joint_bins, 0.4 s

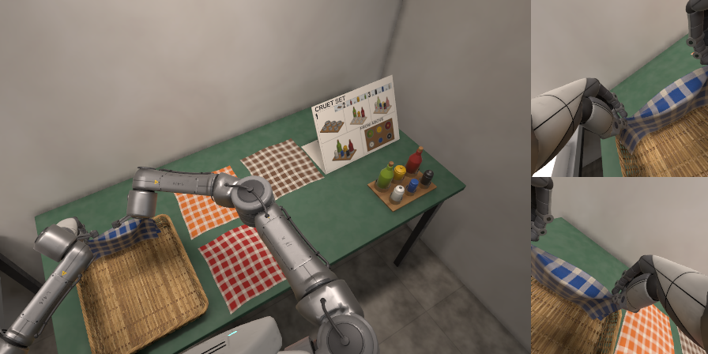R joints 89 15 -82 53 -121 57 -121, 758 126 169, 6 1 -100, 99 15 6, 0, tips 18 48 133, 25 61 135, 7 59 135, -12 55 132. L joints 42 52 -41 102 33 -75 58, 728 321 169, 6 1 -100, -99 -15 -6, 0, tips 18 -46 132, 25 -61 135, 7 -61 134, -11 -57 131. Torso joints 762. Base. Camera 1 -39 1165, 59 -22 -78, -36 -93 -1

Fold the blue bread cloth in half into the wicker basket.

128 128 128 128 128 128 128 0 128 128 128 128 128 128 128 128 128 128 128 128 128 128 128 128 128 128 128 0 128 128 128 128 128 128 128 128 128 128 128 128 128 128 128 128
